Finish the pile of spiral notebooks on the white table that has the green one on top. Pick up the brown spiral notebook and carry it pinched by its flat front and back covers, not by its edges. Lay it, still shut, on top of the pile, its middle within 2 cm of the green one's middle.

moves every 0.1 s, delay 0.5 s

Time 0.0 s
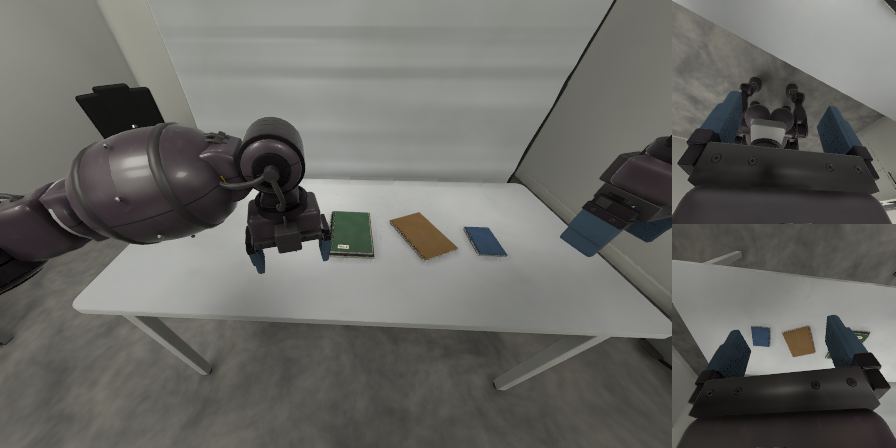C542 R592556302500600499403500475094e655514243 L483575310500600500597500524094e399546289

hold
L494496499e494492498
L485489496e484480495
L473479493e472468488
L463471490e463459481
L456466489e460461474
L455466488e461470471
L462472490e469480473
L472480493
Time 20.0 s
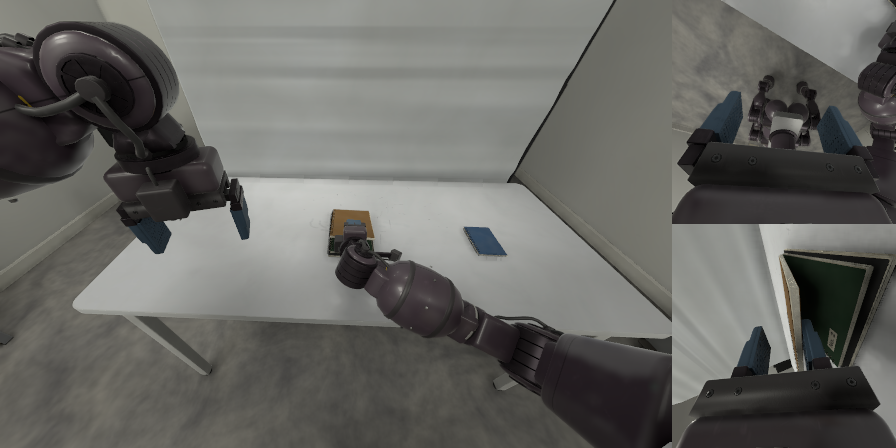C542 R511607362503533595499595467040e586608282 L456555303500600500597500525094e375525273

R500511499482500501500
R500508496486500500500
R499505492491500500500
R499502489
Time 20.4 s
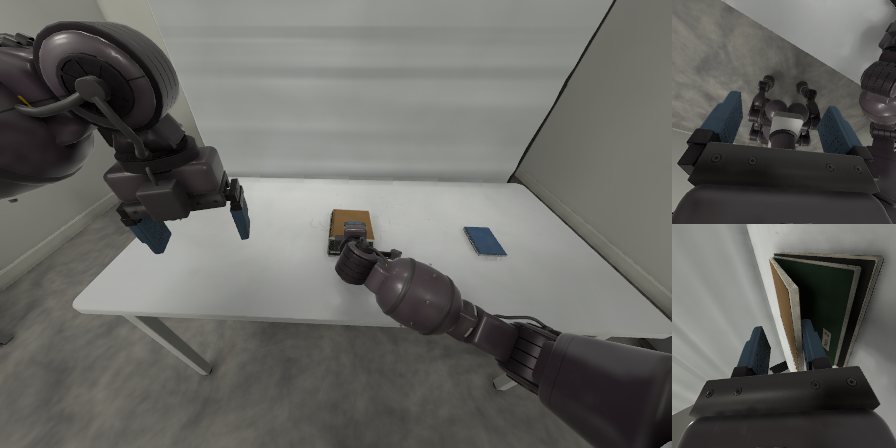C542 R511610362503545589498589455040e585607283 L456555303500600500597500525094e375525273

R500500488498500500500
R500497485
R500491484500500500508
R502479481
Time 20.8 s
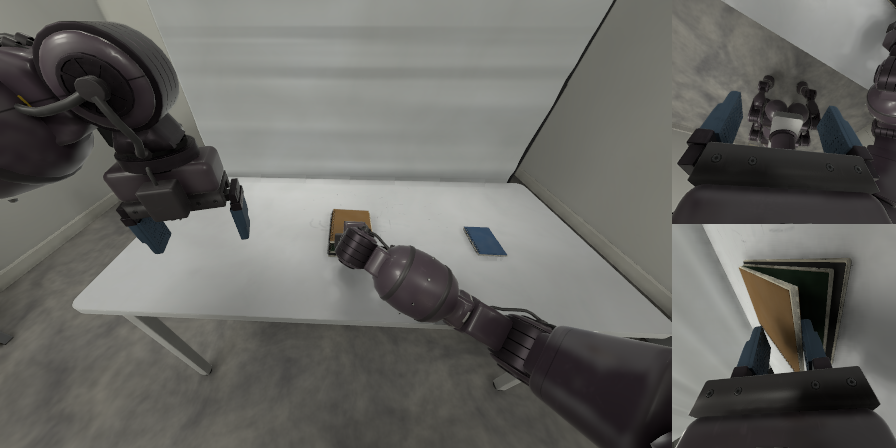C542 R511615361503564577498577436040e583607285 L456555303500600500597500525094e375525273

R507467481500500500538
R516460483
R524460486500500500538
R524467490
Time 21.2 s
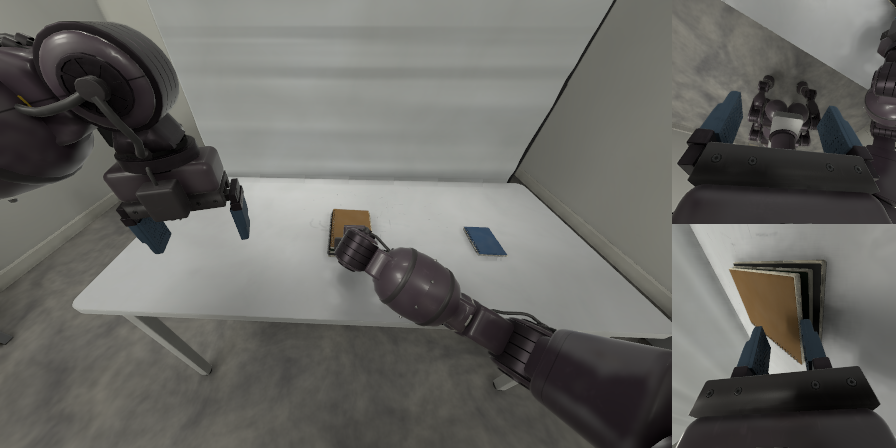C542 R511614356503566575498575434040e584608283 L456555303500600500597500525094e375525273

R519475494
R510487497
hold
hold
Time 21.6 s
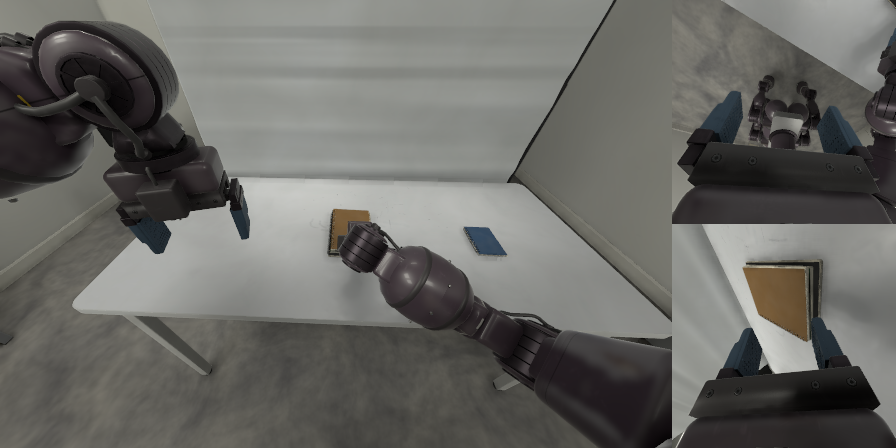C542 R515601349503566575498575434077e588606284 L456555303500600500597500525094e375525273

R500500500
hold
hold
hold
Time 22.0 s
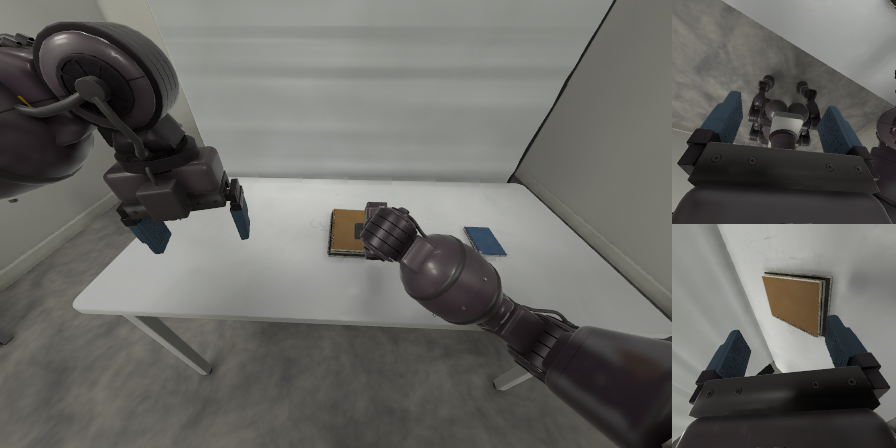C542 R522592346503566575498575434094e591604284 L456555303500600500597500525094e375525273

hold
R499500501
hold
hold
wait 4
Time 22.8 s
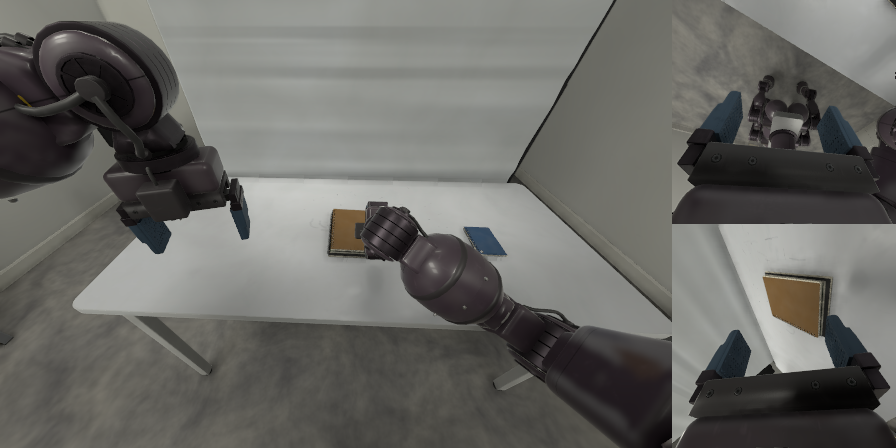C542 R522592346503566575498575434094e591604285 L456555303500600500597500525094e375525273

hold
hold
hold
hold
